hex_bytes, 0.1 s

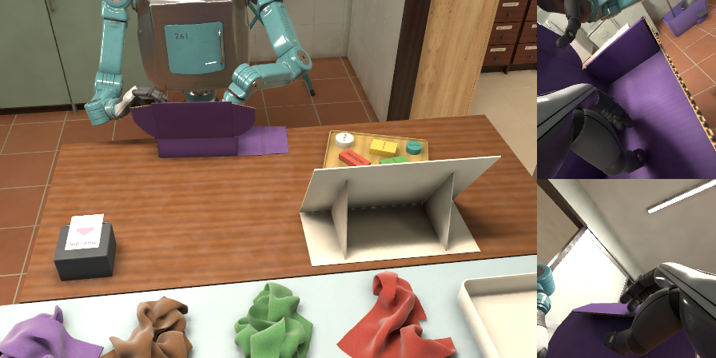R -301 858 1370, 94 23 -24, 16 -94 -29, 44, tips 15 17 124, 21 77 125, 4 75 125. L -165 1009 1423, 0 100 -1, 92 1 38, 38, tips 15 -22 123, 20 -72 125, 4 -79 125. Base. Camera 1866, 0 63 77, 100 0 0

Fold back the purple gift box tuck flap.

7C57E68068067EC8439598008008008008008008008008008008008008008008007E9800800800800800800800800800800800800
